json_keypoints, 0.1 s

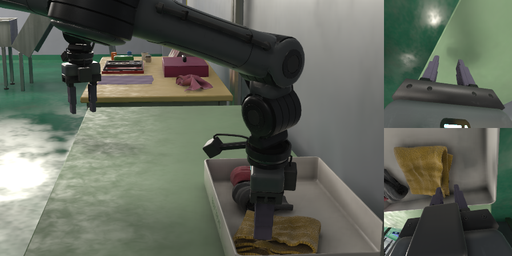R 471 -456 869, 9 21 -97, -50 -84 -23, 30. L 381 333 921, 1 0 -100, 100 1 1, 44. Base. Camera -24 -1246 1260, 41 88 -24, 91 -42 0
{"right": {"points": [459.3, -481.0, 985.9, 482.9, -434.9, 874.9, 458.1, -476.5, 863.5]}, "left": {"points": [380.3, 332.7, 1041.1, 412.7, 333.2, 921.3, 349.1, 332.4, 921.0]}, "base": [0.0, 0.0, 0.000]}

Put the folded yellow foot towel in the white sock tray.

{"right": {"points": [484.5, -471.7, 1009.8, 512.1, -422.1, 894.9, 466.4, -498.9, 885.9]}, "left": {"points": [380.8, 333.0, 1041.4, 413.3, 333.5, 921.6, 349.7, 332.7, 921.2]}, "base": [0.0, 0.1, 0.000]}
